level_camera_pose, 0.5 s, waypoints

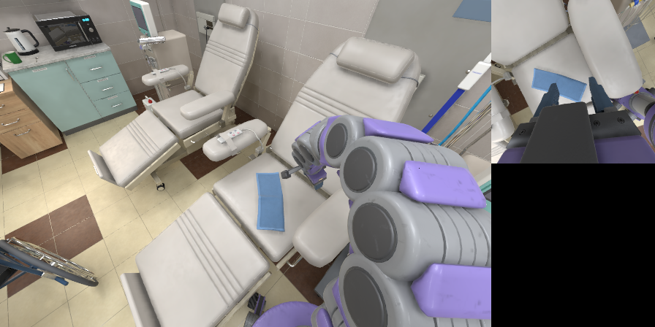R 256 575 436, 34 91 26, 40 11 -91, 60. Base. Head 22 48. Camera 1626, 0 74 67, 100 0 0
R564644359534591526540511409060 B500500500 E500500

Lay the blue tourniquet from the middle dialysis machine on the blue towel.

R594609357557571541555503417060
